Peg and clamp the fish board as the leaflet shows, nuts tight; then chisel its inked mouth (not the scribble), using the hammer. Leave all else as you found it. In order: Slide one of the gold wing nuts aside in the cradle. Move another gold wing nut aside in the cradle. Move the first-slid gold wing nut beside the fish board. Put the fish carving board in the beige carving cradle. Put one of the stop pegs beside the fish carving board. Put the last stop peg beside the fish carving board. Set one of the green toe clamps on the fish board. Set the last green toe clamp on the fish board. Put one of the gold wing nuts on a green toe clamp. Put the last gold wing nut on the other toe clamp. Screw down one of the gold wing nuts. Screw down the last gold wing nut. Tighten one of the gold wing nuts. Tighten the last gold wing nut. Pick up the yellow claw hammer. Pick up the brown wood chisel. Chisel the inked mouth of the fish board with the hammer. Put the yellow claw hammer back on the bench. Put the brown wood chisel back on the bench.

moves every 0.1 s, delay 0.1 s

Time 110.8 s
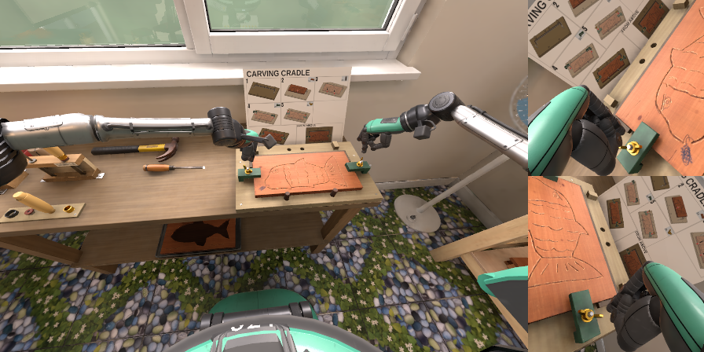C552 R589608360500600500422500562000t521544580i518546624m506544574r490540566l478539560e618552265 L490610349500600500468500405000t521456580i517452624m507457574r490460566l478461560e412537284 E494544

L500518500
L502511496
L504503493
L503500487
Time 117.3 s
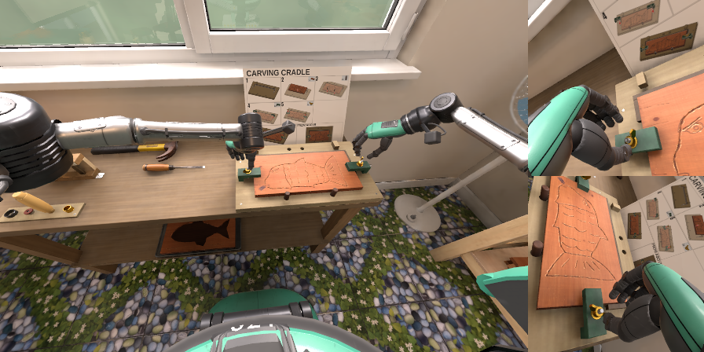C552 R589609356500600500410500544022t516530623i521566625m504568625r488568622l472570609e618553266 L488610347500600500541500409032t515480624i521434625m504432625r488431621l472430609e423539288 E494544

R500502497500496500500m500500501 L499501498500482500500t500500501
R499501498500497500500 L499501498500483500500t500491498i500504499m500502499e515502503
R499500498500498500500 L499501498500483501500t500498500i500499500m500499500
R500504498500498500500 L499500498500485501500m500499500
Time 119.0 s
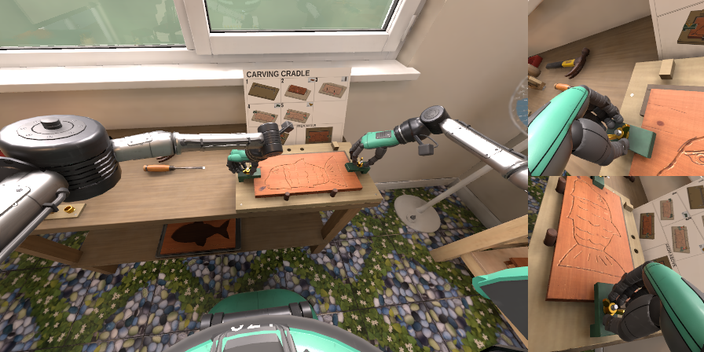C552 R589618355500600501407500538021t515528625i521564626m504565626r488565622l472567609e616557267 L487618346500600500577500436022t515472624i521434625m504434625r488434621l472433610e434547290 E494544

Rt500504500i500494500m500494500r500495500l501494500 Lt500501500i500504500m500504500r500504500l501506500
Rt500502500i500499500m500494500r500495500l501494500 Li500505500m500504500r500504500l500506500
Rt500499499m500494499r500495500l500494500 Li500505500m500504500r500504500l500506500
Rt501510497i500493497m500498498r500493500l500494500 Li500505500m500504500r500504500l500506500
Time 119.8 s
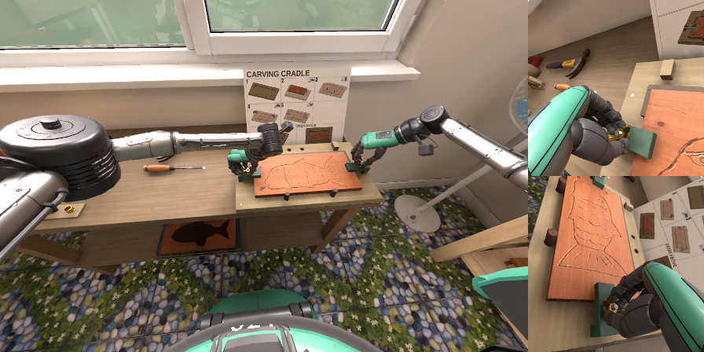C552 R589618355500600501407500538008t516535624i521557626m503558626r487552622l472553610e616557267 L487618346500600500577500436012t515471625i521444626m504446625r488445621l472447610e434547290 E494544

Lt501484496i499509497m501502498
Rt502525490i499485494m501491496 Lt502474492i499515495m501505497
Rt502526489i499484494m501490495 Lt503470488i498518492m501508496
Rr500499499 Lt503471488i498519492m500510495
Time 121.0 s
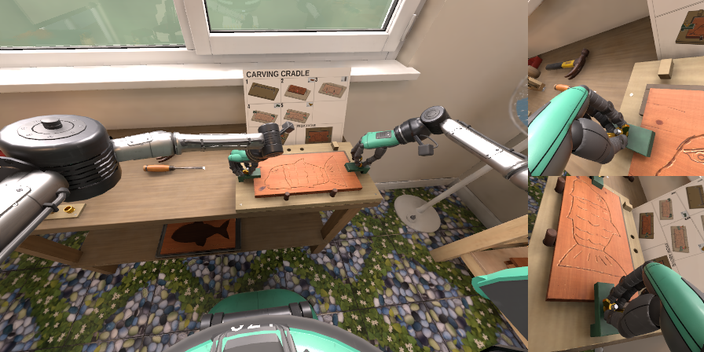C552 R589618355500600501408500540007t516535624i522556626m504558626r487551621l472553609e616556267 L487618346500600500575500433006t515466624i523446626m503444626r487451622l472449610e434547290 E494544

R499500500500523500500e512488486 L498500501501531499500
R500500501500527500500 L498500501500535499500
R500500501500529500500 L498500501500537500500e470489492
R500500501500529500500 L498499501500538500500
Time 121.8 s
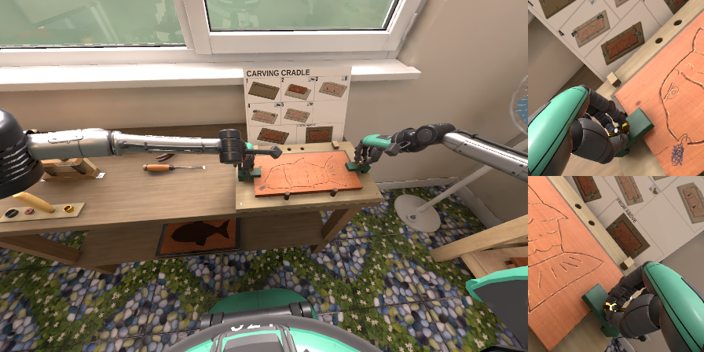C552 R589617355500600500459500591007t513535624i522555625m504559627r487553622l472553609e624547256 L488618345500600500488500401005t517466624i526447625m503445625r487451622l472449610e413539284 E494544

R501500501499528500500 L498500501500535500500e491488496
R501499501499525500500 L499500501500531500500i493518491m501512493
R502499500500522499500t508529487i498485493 L499500500500527499500
R502499500500520499500 L499500500500524500500
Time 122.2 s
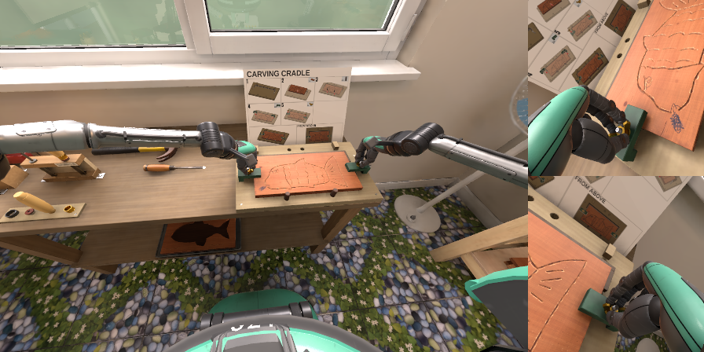C552 R588618355499600500497500600006t512535624i522554625m504559626r487553622l472553609e624548256 L487618346499600500442499418005t518466624i526446626m504445626r487451622l472449610e410535282 E494544

R502499501500519500500 L498500501501523500500t500475489i497520491
R502499501499519500500t511528487m501486493 L498500501501522500500
R503499500499519500500 L498500501500522500500
R503499500499519500500t513529487i498488494 L499500501500523501500t497476490i499521491
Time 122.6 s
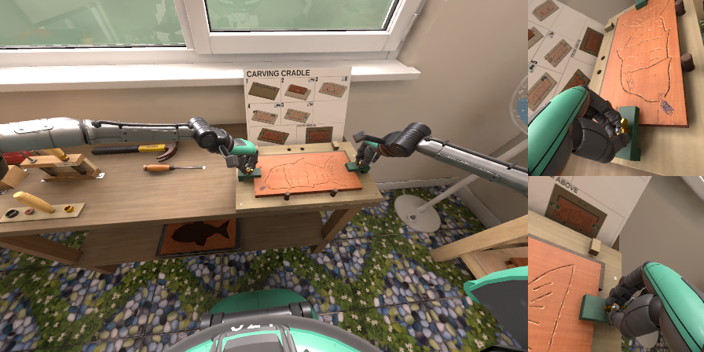C552 R588618355500600501524499597006t510536623i522553625m504560626r488550621l472553609e623550257 L487618346500600500419501442005t519465623i521442626m503447625r487451622l472449610e409536282 E494544

R503499500499519499500 L498500502500523501500m501505497
R504499499499519499500t507527488i498490496m500483492r500501501 L498500502500523500500
R504499499499519500500 L498500502500523500500t494477490i502521492
R504500499499519500500 L498500501501523501500t492477490m501503499e513508505
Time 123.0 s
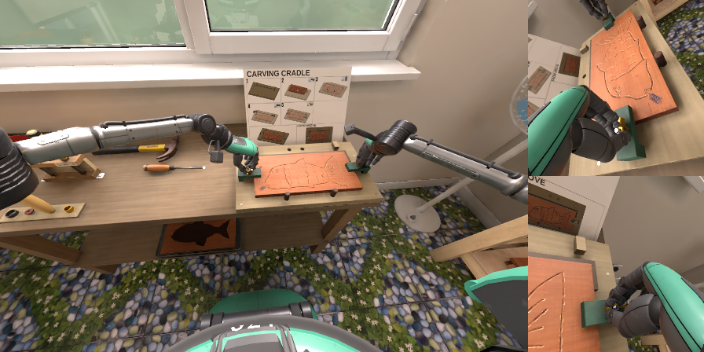C552 R588617355500600501548499588004t515537623i522551624m504561627r488550621l472553609e620554261 L488618345501600499404500472002t522464623i517441626m504451622r487451622l472449610e411545282 E494544

R504500499499519499500 L498500501501522501500
R504500498499519499500t510528487i499493496m501482491e492506511 L499500501501522501500t489479490i504523491m501501499
R505500497499519500500i499496498 L499500501500523501500
R505500497499519500500i500501500 L500501500500523501500t489479490i504525490m500499500
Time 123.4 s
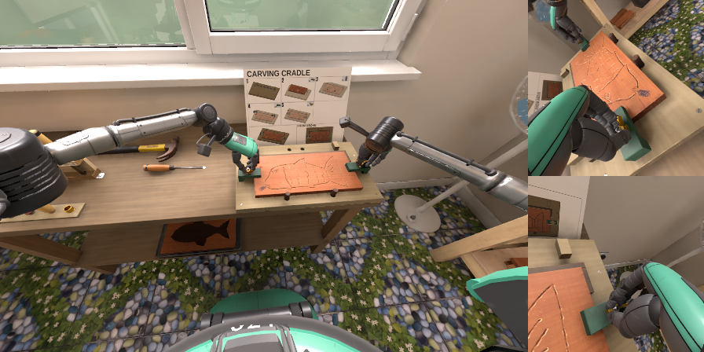C552 R588617356500600501566499575003t512536623i521547623m503562627r488551622l472553609e617558265 L487618345501600500400501499001t523462623i515439627m504453622r487451622l472449610e417548284 E494544

R504500497498519500500i500502501m502484492 L500501500500522501500
R504500497498516499500 L500501499500520501500t489479491m500499501
R504500496499513499500 L498501496500517501500t494478491i494523491m500501500
R505500496499509500500t513529487i500504502m500478489 L497501495500512501500
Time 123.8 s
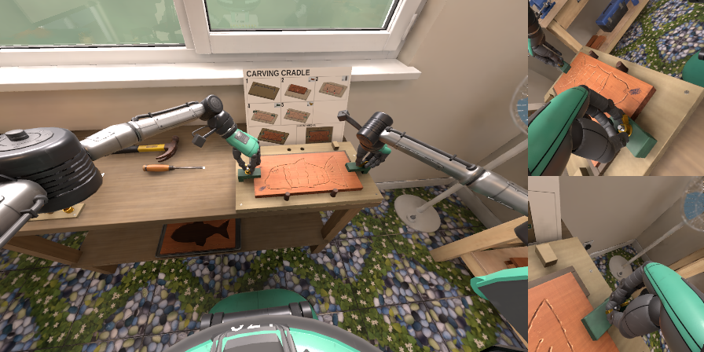C552 R588617356500600501583500555002t512537623i521545621m505563627r488551622l472553609e613561268 L488618346501600500405501532003t518464623i527440627m504452622r487451622l472449610e426550287 E494544

hold
R505500497498503499500 Lt496479490i501529487
Rt515528487m493477488 L500501499
hold
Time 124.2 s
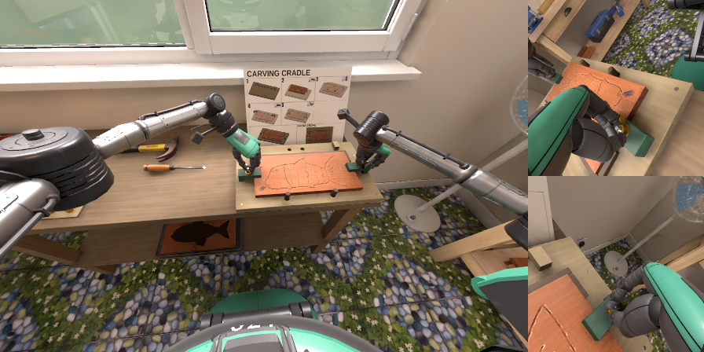C552 R588617356500600501587499549001t511537623i521545621m512563627r488551622l472553609e612562270 L488618346501600500409501542002t515463623i518438627m504452622r487451622l472449610e429550288 E494544

Rt516528486m493476487 Li500525490
hold
Rt517528486i500505502m494475486
R505500496 Li494523491
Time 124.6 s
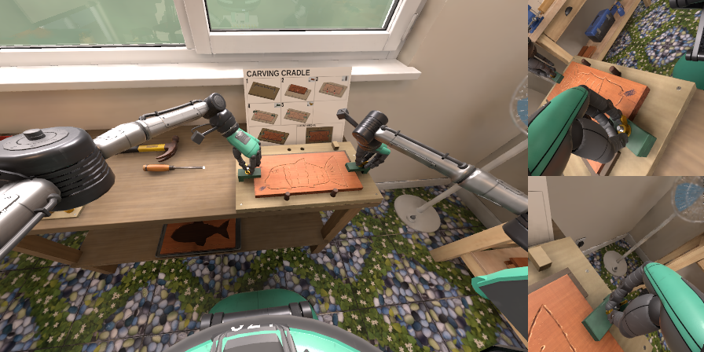C552 R588617356500600501587499549002t511537623i521545621m510563627r488551622l472553609e612562270 L488618346501600500409501541003t518464623i526440627m504453622r487451622l472449610e430550288 E494544

Rt518530485i500507503m497478489
Rt516529487i500506503m499484493 Lt496479492i494522491
R505500496498499500500t509514495i500502501m501492496 L498501498500499501500t498490497i499511497
R505500496498494500500t499499500i500499499m503500500 L498501498500494501500t502501501i502501500
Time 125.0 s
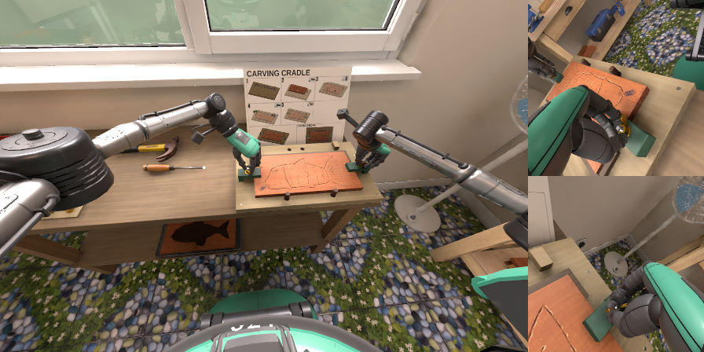C552 R588617356500600502587499550002t513537623i520546622m502563627r488551622l472553609e612562270 L488618346501600500409501541003t516464623i523439627m504453622r487451622l472449610e429550288 E494544

R505501496499489500500t499498500i500500499m501501500r500501500l500501500 L497501497500488501500t501502500i502500500m500499500r500499500l500499500e483496496
R505501496499484499500t499498500i500501500m501502500r500503500l500502500 L498501497500483501500t501502500i501499499m500498500r500498500l500498500
R504500496498481499500t500498500i500503500m501503500r500504500l500503500 L498501497499481501500t501503499i502498499m500497500r500497500l500497500
R504500496498479499500t500497500i500504501m501504500l500504500 L499501498499480500500t501504500i502497499m500496500r500496500l500496500
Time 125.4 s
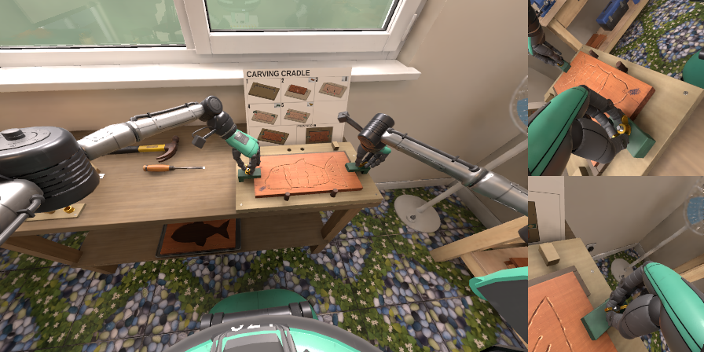C552 R588617356499600502580499560005t512535624i521546621m505563627r488550621l472553609e615560267 L488618346501600500404500528006t518466624i525438628m504452622r487451621l472449610e423549286 E494544

R505501497499479499500t501491500i501515502m500507499r499516501l500512500 L500500499500479500500t499509501i500490499m500485502r500491500l500486500
R506501498499480499500t502491501i500520503m499506499r499524502l500515500 L500500499500480500500t498509501i498489498m500485501r500486500l500486500
R506502500499482499500i499523503m498502499r500526502 L501500499500483500500t497506501i495491499m500485502l500487500e485491495
R507502503499486499500i498523503r500525503l500507500 L501500501500487500500t498502501i496499500r500491500l500492500
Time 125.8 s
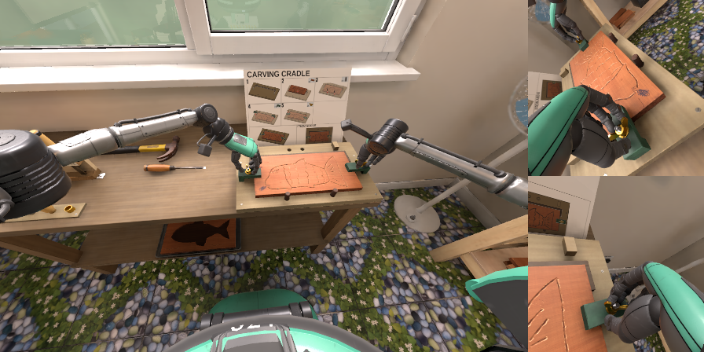C552 R588617355500600501557499582021t513527624i522556622m506570626r488552618l472565610e620556263 L487618346500600500400500496025t517474624i525430626m504438623r487441621l472436610e416549284 E494544

R502503502498490500500t501499500i498511501r501515501 L501500502500492500500t499500500i498503500r500494500
Ri500497501m500499500r500499501 L500500501500496500500i499504500m500499501
Ri501492500r500494501 Lm500500501
Lt499499500r500499500
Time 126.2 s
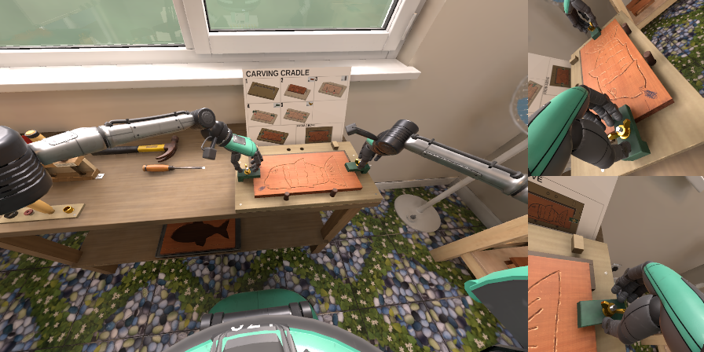C552 R589618355500600500545500589033t514525624i520576625m504570625r488576621l472572610e620553260 L487618346500600500402500483031t516476624i521430625m504430625r487431621l472428610e412546282 E494544

Lt499500500
R501500500
hold
hold
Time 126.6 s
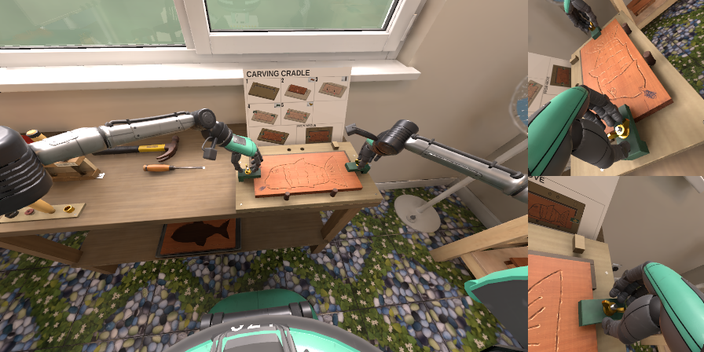C552 R589618355500600500545500589030t515524624i521570625m504569625r488570622l472572610e621553260 L487618346500600500402500483030t515476624i521431625m504430625r487430621l472428610e412546283 E494544

hold
L499499500
R500500500
hold
hold
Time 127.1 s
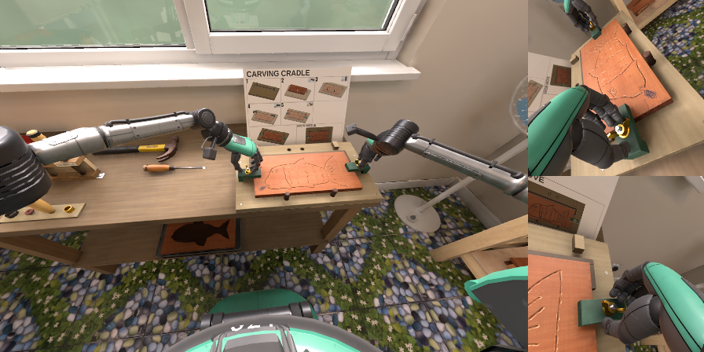C552 R589617355500600500545500589030t515524624i521569625m504569625r488570622l472572610e621553260 L487618346500600500402500483030t515476624i521431625m504430625r487430621l472428610e412546282 E494544

R500487500t500496500i500504500m500504500r500503500l500504500 L500487499t500504500i500497500m500497500r500496500l500496499
R500474500t500490500i500509500m500509500r500509500l500509500 L500474499t500509500i500491500m500491500r500491500l500491499
R500467499i500509500m500509500r500509500l500509500 L500467500t500509500i500491500m500491500r500491500l500491500
R499470499 L499471499
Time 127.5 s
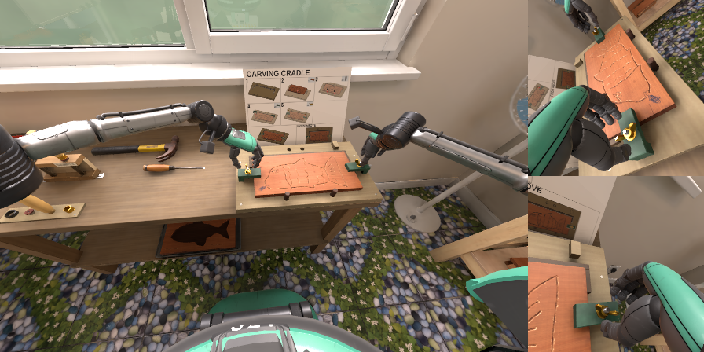C552 R589611355500600500545500589042t514518624i521576625m504576625r488576622l472578610e621552260 L487611346500600500402500482042t515481624i521425625m504425625r487424622l472422609e411543282 E494544

R500481500 L499481500
L500493500
hold
R500500500
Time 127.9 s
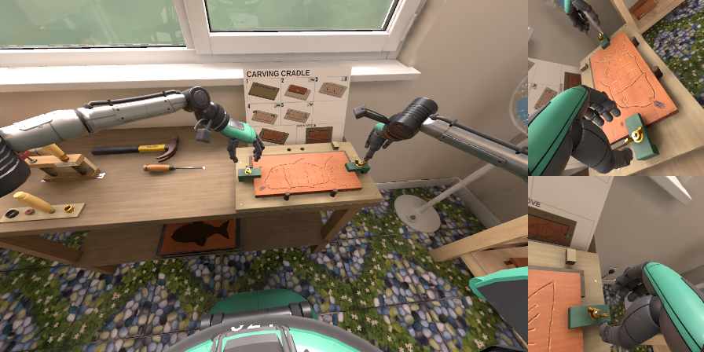C552 R589604355500600500545500589050t514514624i521579625m504579625r488580622l472582610e622549259 L487605346500600500402500482049t515485624i521421625m504421625r487421621l472418609e410540282 E494544

B500501500
B501507500
B503519500
B505533500
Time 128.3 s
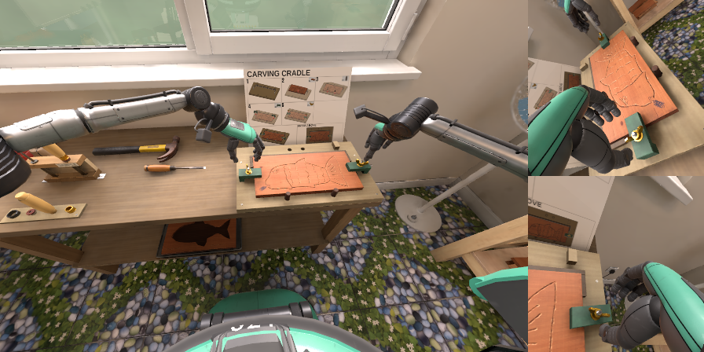C552 R588605355500600500545500589050t514514624i521579625m504579625r488580622l472582610e622549259 L486605346500600500402500483049t515485624i521421625m504421625r487420621l472418609e409540282 E494544

B506544500
B507554500
B508560500
B508563500
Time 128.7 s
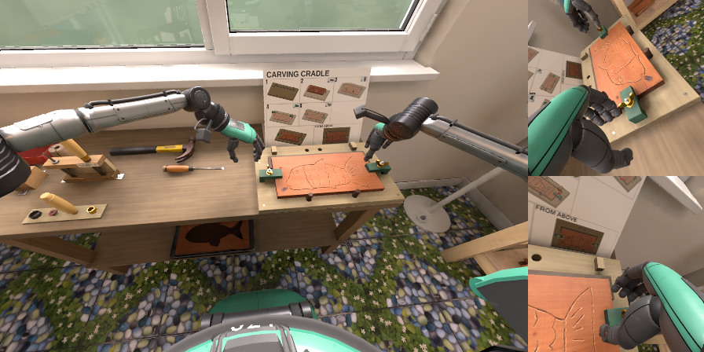C552 R589604355500600500545500589050t514514624i521579625m504579625r488580622l472582610e622549259 L487605346500600500402500483049t515485624i521421625m504421625r487420621l472418609e410540282 E494544

B508562501
B508558501
B507551500
B506541500
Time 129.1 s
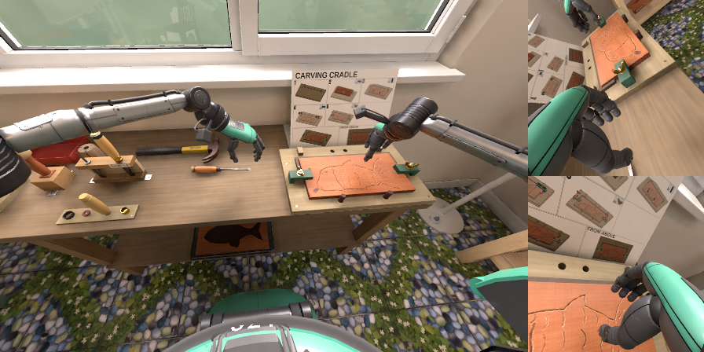C552 R589604355501600500545500589050t514514624i521579625m504579625r488580622l472582610e626549259 L487605346500600500402500483049t515485624i521421625m504421625r487420621l472418609e413540282 E494544

B504528500
B502514500
hold
hold
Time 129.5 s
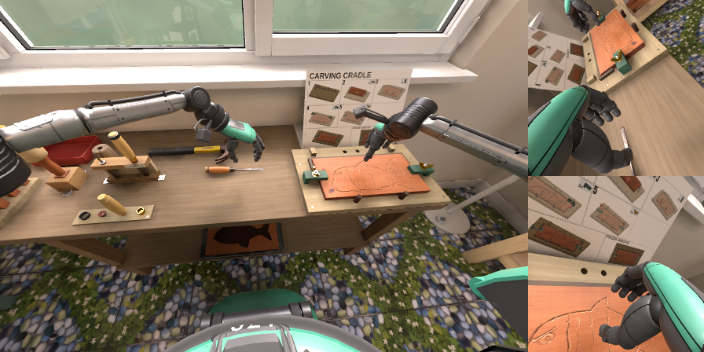C552 R589604355501600500545500589050t514514624i521579625m504579625r488580622l472582610e623549259 L487605346501600500402501482049t515485624i521421625m504421625r487420621l472418609e411540282 E494544

hold
hold
hold
hold
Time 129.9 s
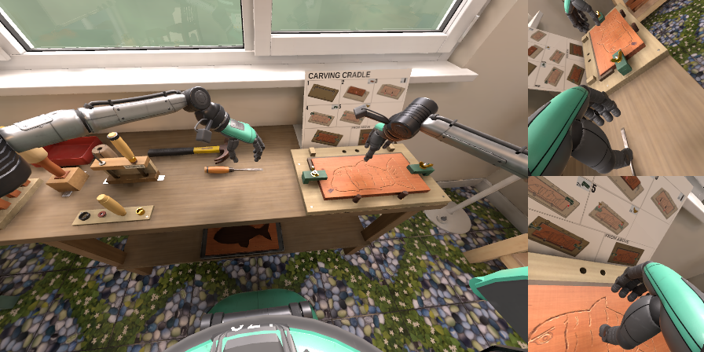C552 R589604355500600500545500589050t514514624i521579625m504579625r488580622l472582610e622549259 L487605346500600500402500483049t515485624i521421625m504421625r487420621l472418609e410540282 E494544

hold
R492500499500498500500t501502500i500499500m500499500r500499500 L496500505499494499500t500498500i500501500m500501500r500501500
R482500498500496501500t501504500r500498500l500498500 L489502510499488499500t501496500i500502500r500502500l500502500
R473499498500495501500t501508499i500496500m500498499 L483503514499484498500t501491499i500504499m500502499
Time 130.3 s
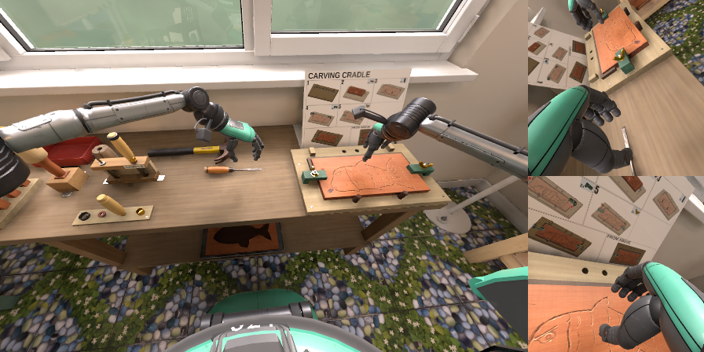C552 R586604355500600500543500590049t515515624i521579625m504579625r488579622l472582610e621550260 L486605347501600499403501477048t515485624i521421625m504421625r487421621l472418609e409540282 E494544

R468499497500494501500t500501500i500499500m500499500 L482503516499482498500t501500500i500501500m500501500r500501500
R465499497501493502500t500498500 L482503517498481498500t500502500
R465500497500493502500 L483502517498481498500
R464500497500493502500 L483502517498481498500e496494498
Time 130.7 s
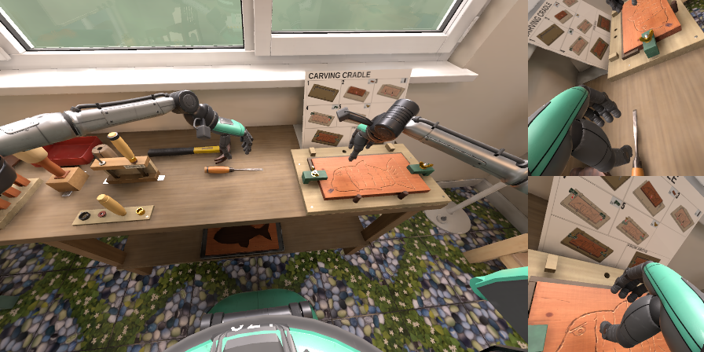C552 R573604354498600500535500594045t515518624i521577625m504578625r488578622l472580610e620553262 L478606354504600497412502452045t515482624i521423625m504422625r487422621l472420609e406540280 E494544

R464500497500493502500 L482503517498481498500e496493497
R464500497500493502500 L482503517499481498500e497494498
R464500497501493501500 L482503516499481498500e498494499
R464500497501492501500 L482503516498480498500
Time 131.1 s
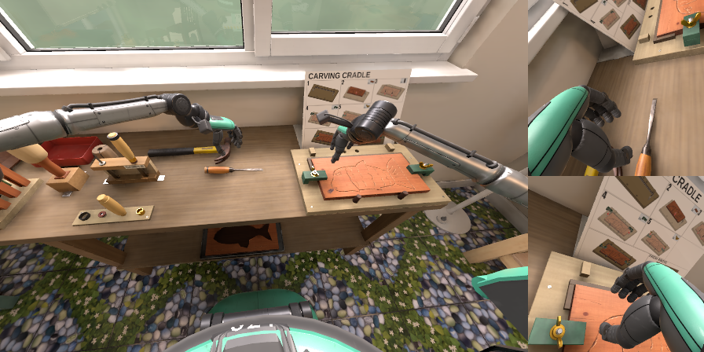C552 R558604352496600500525501597046t515517624i521577625m504578625r488578622l472580610e616557267 L471608361508600497429503430045t515483624i521423625m504422625r487422621l472420609e405538279 E494544

R463500497500492502500 L482503517498480498500
R464500497500493502500 L483503517499481498500
R464499497500493502500 L482503516499481498500
R464499497501493502500e486507513 L482503516498481498500
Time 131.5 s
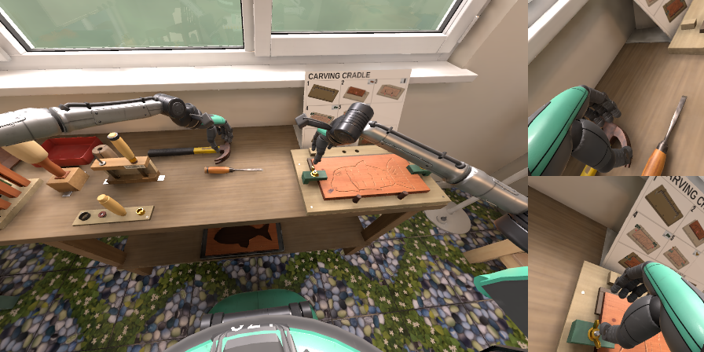C552 R542605351494600500514501599046t515517624i521577625m504578625r488578622l472580610e610562272 L464609368512599497452503413045t515483624i521423625m504422625r487422621l472420609e405536279 E494544

R464499497501493502500e485506514 L482503516498481498500
R464500497500493502500 L483503517499481498500
R464500497500493502500 L483503517499481499500
R464500497500493502500 L483503516498481499500e511494507
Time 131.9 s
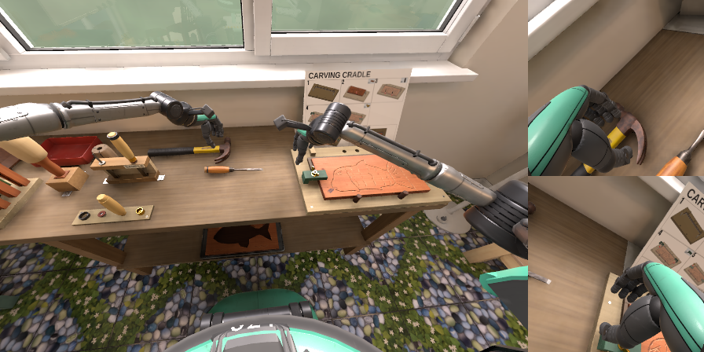C552 R527604350491600499504501600046t515517624i521577625m504578625r488578622l472580610e603565278 L456611375516599498478502402045t515483624i521423625m504422625r487422621l472420609e407534280 E494544

R464499497501493502500 L483504516498481498500
R466499497501493502500 L483510516498481498500
R469500497500493501500 L485519514498483499500
R475500498500495501500 L490525509499490499500
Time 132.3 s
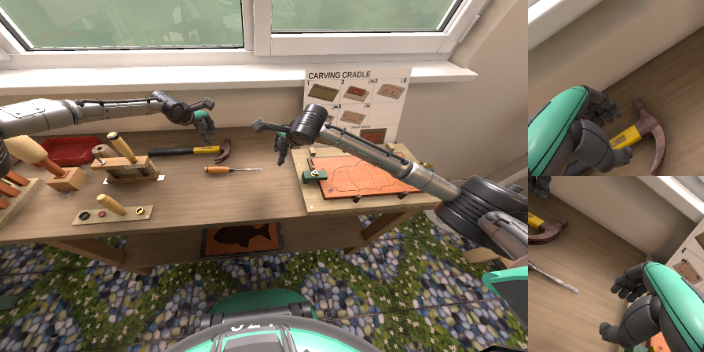C552 R512604348489599499493500600046t515517624i521577625m504578625r488578622l472580610e595569283 L449614382519598500505499400045t515483624i521423625m504422625r487422621l472420609e411534283 E494544

R481500498500496501500 L496526503500496500500
R490500499 L500517500
R497499499 L500506500
hold
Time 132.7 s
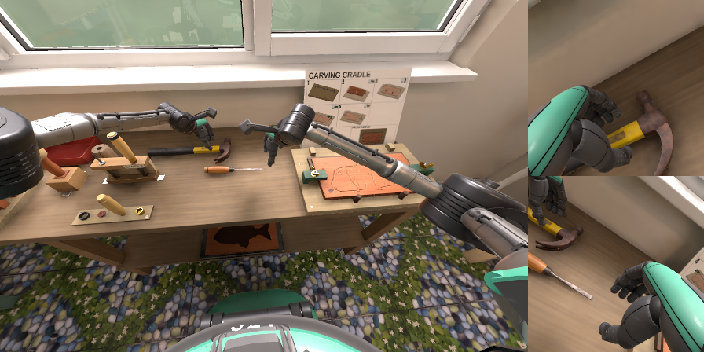C552 R506604348488599498489500599046t515517624i521577625m504578625r488578622l472580610e590570285 L447622383519598501512498401045t515483624i521423625m504422625r487422621l472420609e416540285 E494544

hold
R500500500 L500510502
L499519503501500500500
L499523502
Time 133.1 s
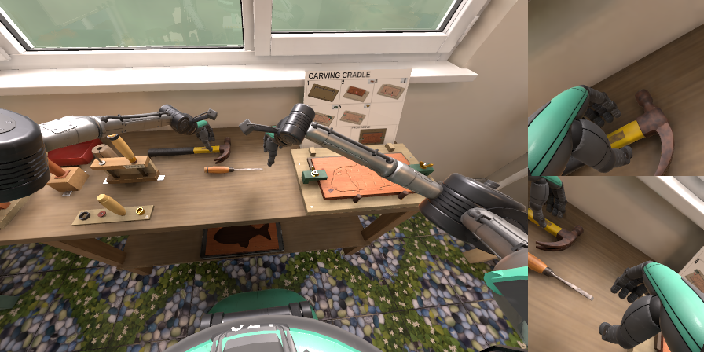C552 R506604348488599498489500599046t515517624i521577625m504578625r488578622l472580610e590570285 L447624384519598501511499401045t515483624i521423625m504422625r487422621l472420609e416541285 E494544

L499519502
L500512500
hold
hold
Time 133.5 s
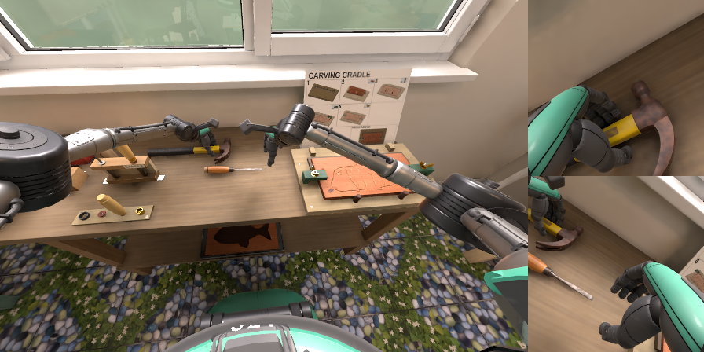C552 R505604348488599498489500599046t515517624i521577625m504578625r488578622l472580610e590570285 L447632384519598502511499401045t515483624i521423625m504423625r487422621l472420609e419547286 E494544

hold
Lt500498500i500503500m500503500r500503500l501502500
Lt500492500i500508500m500508500r500508500l501508500
Lt500489500i500512500m500512500r500512500l500511500
Lt500489500i500512500m500512500r500512500l500511500
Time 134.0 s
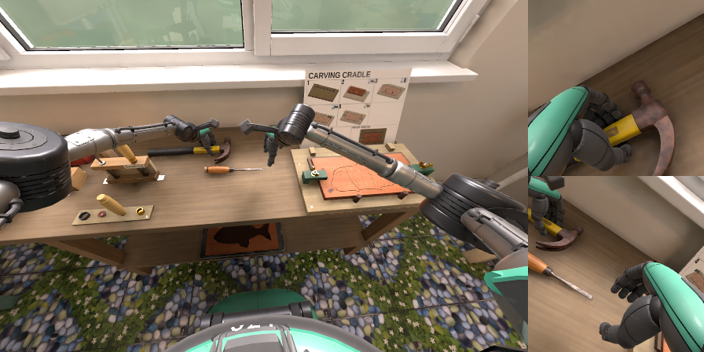C552 R505604348488599498489500599046t515517624i521577625m504578625r488578622l472580610e590570285 L447632384519598502511500401036t515479624i521428625m504427625r487428622l473425610e419547286 E494544

Lt500490500i500505500m500507500r500505500l500510500
Lt500501500i500501500m500501500r500501500l500506500
Lt501490497i500506498m500502498r500502499
Lt502478492i499512496m500506497r500504499
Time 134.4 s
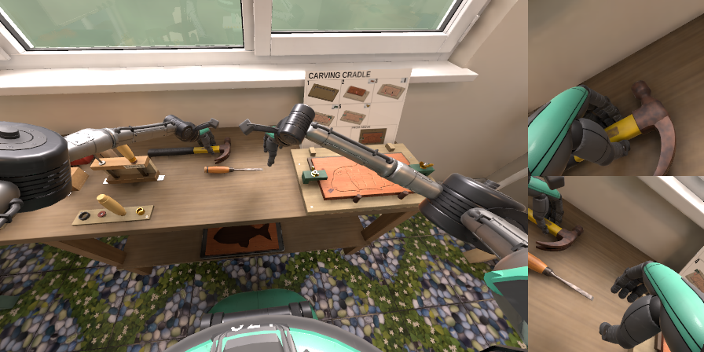C552 R505604348488599498489500599046t515517624i521577625m504578625r488578622l472580610e590570285 L447632384519598502511500401025t515474625i521434626m504434626r487434622l472435610e419547285 E494544

Lt503470489i499516495m500508497l501503499
L500500500i499515495r501504499
Li500517494m500509497r501505499
Lt503471488l500502500
hold
L500498500t502471489i499516495e501496501
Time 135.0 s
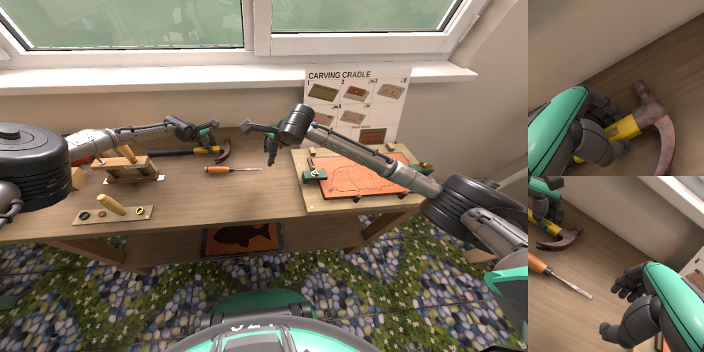C552 R505604348488599498489500599046t515517624i521577625m504578625r488578622l472580610e590570285 L447632384519598502511499401021t516472624i522436625m504435625r488435622l472436609e419548286 E494544

L500490500e498491501
L500481500e494486500
L500474500500500499500t501473490i498516495m501507498l501503499e491483499
L499470497t500474491
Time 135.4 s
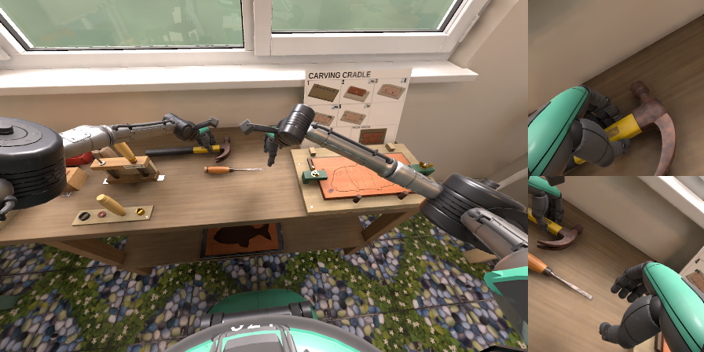C552 R506604348488599498489500599046t515517624i521577625m504578625r488578622l472580610e590570285 L447629384519598501511499401021t517472624i522435626m504436625r488436622l472437610e419545285 E494544

L499466492t500475491i499516495l501501500
L497461488t500476491
L496454485t500477492i500515495
L494448484t499477492m500506497l500501500e477465485
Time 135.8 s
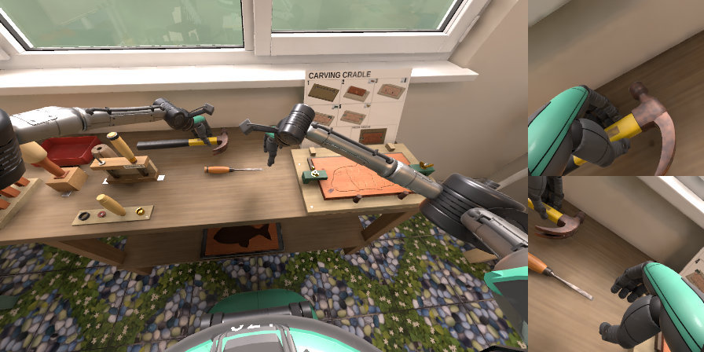C552 R505604348488599498489500599046t515517624i521577625m504578625r488578622l472580610e590570285 L446617381520598501511499401021t517472624i521435626m504436625r488436622l473437609e412535283 E494544

L493443488t499478492i500514495e481467485
R498500499 L491442492e485474487
R486501501 L490442495e488478488
R472503503 L489442497e490481488
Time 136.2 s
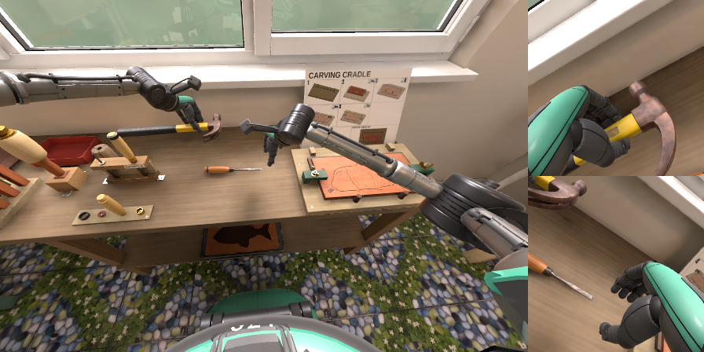C552 R505604348488599498489500599046t515517624i521577625m504578625r488578622l472580610e590570285 L443595377520598501512499401021t517472624i521435626m504436625r488436622l473437610e403522277 E494544

R459506504 L488443498t499476492i499514495m500506498e492482489
R451507505 L488445499e496482491
R447508505 L491454498
R447506505e452499512 L494463499
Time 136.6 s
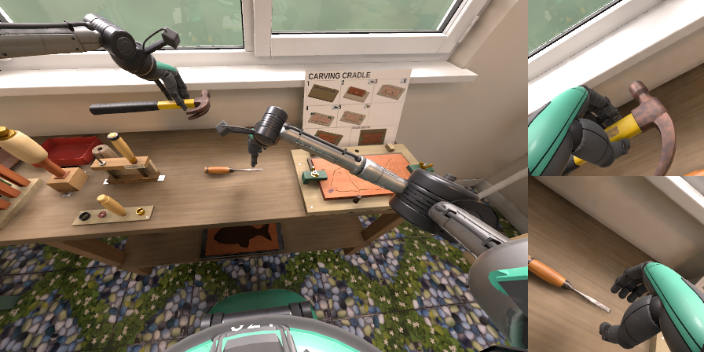C552 R492607349488599498489501599046t515517624i521577625m504578625r488578622l472580610e576572290 L439576376520598501512499401021t516472624i520435626m504436625r488436622l473437610e400515272 E494544

R448507505e452496509 L496478499
R448508505e451495505
R452513505
R458518504
